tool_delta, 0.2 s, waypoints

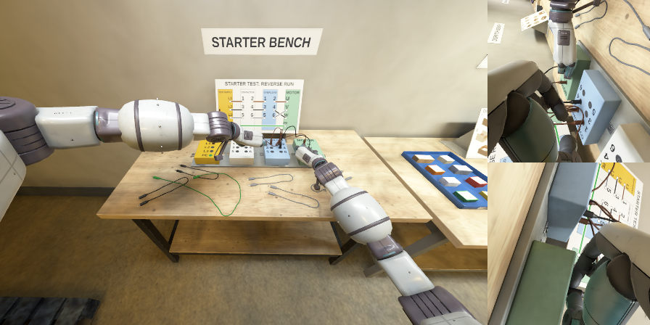R 348 546 691, 49 25 84, -83 -15 53, 0, tips 19 45 132, 27 72 136, 9 56 79. L 34 448 610, 3 68 73, -100 0 4, 11, tips 24 -36 133, 26 -81 135, 9 -54 92. Base. Head 0 43. Camera 622, 0 68 73, 100 0 0

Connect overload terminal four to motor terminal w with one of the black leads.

R497500497500500500508t502492501i499507500m500499504 L515554487501511506501t500500500i500500500m500500500 B500500500 E501500
